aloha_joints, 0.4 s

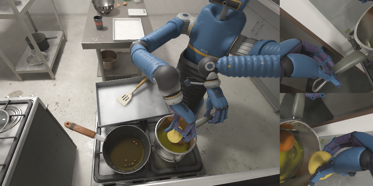R joints 98 7 -60 64 91 -76 -56, 895 171 196, 39 10 -92, -24 97 0, 48, tips 15 8 144, 24 71 142, 6 71 142, -9 32 69. L joints 139 38 -121 115 75 -104 121, 705 255 156, 11 22 -97, -54 -81 -25, 22, tips 15 -18 145, 23 -56 142, 6 -54 142, -11 -53 138. Torso joints 242. Camera 1193 195 757, -51 -36 -78, -62 78 5
[2.425, 0.660, -2.109, 2.001, 1.306, -1.820, 2.108, 0.19, 0.015, -0.018, 0.145, 0.023, -0.056, 0.142, 0.006, -0.054, 0.142, -0.011, -0.053, 0.138, 1.708, 0.115, -1.051, 1.121, 1.582, -1.323, -0.981, 0.41, 0.015, 0.008, 0.144, 0.024, 0.071, 0.142, 0.006, 0.071, 0.142, -0.009, 0.032, 0.069, 0.242]

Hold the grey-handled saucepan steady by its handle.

[2.426, 0.660, -2.108, 2.001, 1.308, -1.821, 2.107, 0.06, 0.015, -0.034, 0.145, 0.022, -0.048, 0.139, 0.006, -0.049, 0.140, -0.010, -0.049, 0.136, 1.707, 0.117, -1.050, 1.124, 1.582, -1.324, -0.980, 0.39, 0.015, 0.010, 0.144, 0.023, 0.070, 0.142, 0.006, 0.070, 0.142, -0.009, 0.032, 0.069, 0.242]
